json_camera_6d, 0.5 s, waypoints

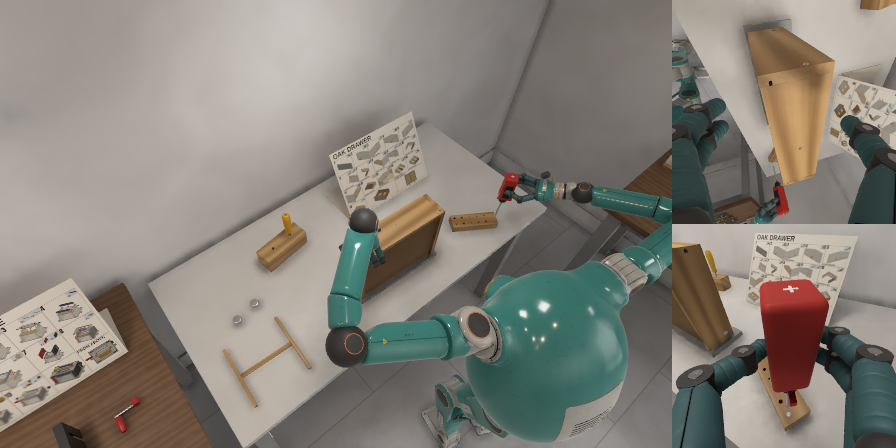R 624 -129 1549, -88 -11 47, 38 -76 53, 34, tips 0 -21 142, 12 30 148, -12 30 148. L 97 62 1285, 12 28 95, -44 -84 31, 110, tips 0 64 145, 12 -63 147, -12 -63 147. Base. Camera 1403, -2 -60 -80
{"right": {"position": [0.624, -0.129, 1.549], "rotation": [-0.302, -0.639, -0.707, 0.378, -0.761, 0.527], "gripper": 0.034, "thumb": [0.000, -0.021, 0.142], "index": [0.012, 0.030, 0.148], "middle": [-0.012, 0.030, 0.148]}, "left": {"position": [0.097, 0.062, 1.285], "rotation": [-0.887, 0.460, -0.022, -0.444, -0.841, 0.308], "gripper": 0.110, "thumb": [0.000, 0.064, 0.145], "index": [0.012, -0.063, 0.147], "middle": [-0.012, -0.063, 0.147]}, "base": [0.000, 0.000, 0.000]}

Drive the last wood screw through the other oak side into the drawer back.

{"right": {"position": [0.628, -0.119, 1.561], "rotation": [-0.301, -0.639, -0.707, 0.378, -0.761, 0.527], "gripper": 0.020, "thumb": [0.000, 0.018, 0.116], "index": [0.012, -0.009, 0.132], "middle": [-0.012, -0.008, 0.134]}, "left": {"position": [0.097, 0.062, 1.284], "rotation": [-0.888, 0.458, -0.032, -0.443, -0.838, 0.318], "gripper": 0.110, "thumb": [0.000, 0.065, 0.145], "index": [0.012, -0.063, 0.147], "middle": [-0.012, -0.064, 0.147]}, "base": [0.000, 0.000, 0.000]}
